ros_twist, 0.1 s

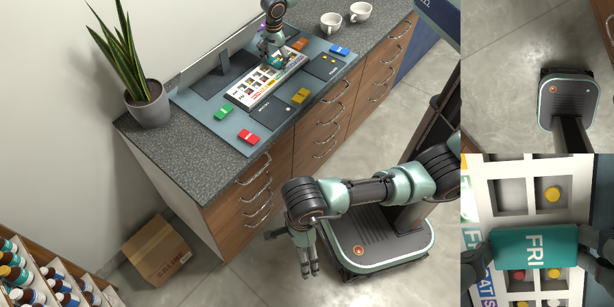R 337 -482 54, 0 0 -100, 50 -87 0, 67, tips 0 -44 146, 12 39 147, -12 40 146. L 522 242 125, 0 0 -100, 0 -100 0, 126, tips 0 75 145, 12 -74 147, -12 -74 147. Base. Camera 651 485 918, -4 -57 -82, -96 25 -13

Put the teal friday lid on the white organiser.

right_twist: {linear: {x: 0.000, y: 0.000, z: 0.000}, angular: {x: 0.00, y: 0.00, z: 0.00}}
right_gripper: {position: 0.052}
right_thumb: {thumb_x: 0.000, thumb_y: -0.035, thumb_z: 0.006}
right_index: {index_x: 0.000, index_y: 0.027, index_z: 0.005}
right_middle: {middle_x: 0.000, middle_y: 0.035, middle_z: 0.005}
left_twist: {linear: {x: 0.000, y: 0.000, z: 0.000}, angular: {x: 0.00, y: 0.00, z: 0.00}}
left_gripper: {position: 0.126}
left_thumb: {thumb_x: 0.000, thumb_y: 0.000, thumb_z: 0.000}
left_index: {index_x: 0.000, index_y: 0.000, index_z: 0.000}
left_middle: {middle_x: 0.000, middle_y: 0.000, middle_z: 0.000}
cmd_vel: {linear: {x: 0.000, y: 0.000}, angular: {z: 0.00}}
